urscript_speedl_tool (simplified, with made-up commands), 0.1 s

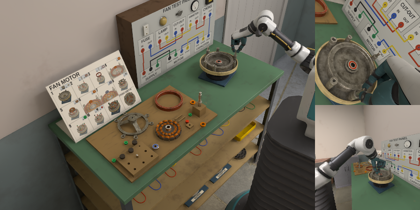R 383 940 1461, -6 100 4, -96 -7 29, 0, tips 16 37 124, 16 56 126, 7 45 63, -10 43 56, -22 42 50. Base. Camera 1098, -3 67 74, 100 4 0

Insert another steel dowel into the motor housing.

speedl(in_tool([0.000, -0.004, 0.010, 0.00, 0.00, 0.00]), a=5)
rq_move(255)
set_thumb([0.000, 0.000, 0.000])
set_index([0.000, 0.000, 0.000])
set_middle([0.000, 0.000, 0.000])
set_ring([0.000, 0.000, 0.000])
set_little([0.000, 0.000, 0.000])
set_base([0.000, 0.000, 0.00])
